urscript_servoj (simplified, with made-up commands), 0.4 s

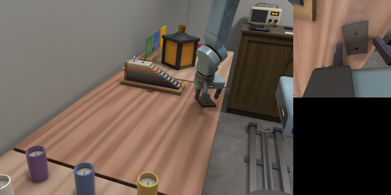R joints -28 50 -20 129 48 -4 31, 460 26 30, 15 -27 -95, -88 -48 0, 68. Torso joints 540. Base. Camera 357 951 459, 28 -85 -44, -94 -34 5
servoj([-0.4864, 0.8753, -0.3441, 2.2601, 0.8371, -0.0635, 0.5381])
rq_move(15)
set_torso([0.540])
set_base([0.000, 0.000, 0.0000])

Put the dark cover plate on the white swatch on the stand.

servoj([-0.4609, 0.8852, -0.3138, 2.2639, 0.8388, -0.0954, 0.5482])
